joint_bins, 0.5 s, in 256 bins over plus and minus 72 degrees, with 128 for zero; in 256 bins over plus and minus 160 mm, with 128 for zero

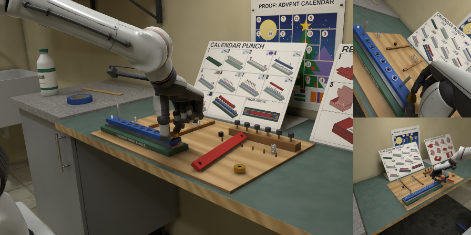R joints 23 -8 124 28 50 -85, 531 -70 912, 4 1 -100, 92 39 4, 13, tips 24 42 154, 25 88 157, 9 63 98, -14 59 88, -31 58 80. Torso joints 363. Base. Camera -57 -750 1229, 63 72 -28, 74 -67 -5

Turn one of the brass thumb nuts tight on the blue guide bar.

128 128 128 128 128 128 12 115 134 128 141 122 127 128 128 128 128 128 128 128 128 128 128 128 128 128
